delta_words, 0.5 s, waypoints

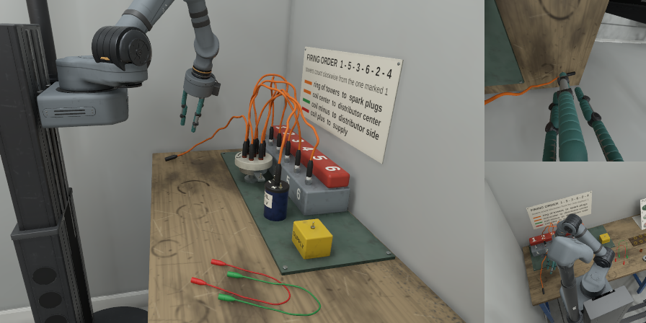R -179 327 1187, -23 93 29, -52 13 -84, 43. Base. Camera 515, 1 37 93, 100 -3 0

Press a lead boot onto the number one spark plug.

R left 25 down 1 away 30 tipnear 3 cw 1 tipleft 8 B500500500
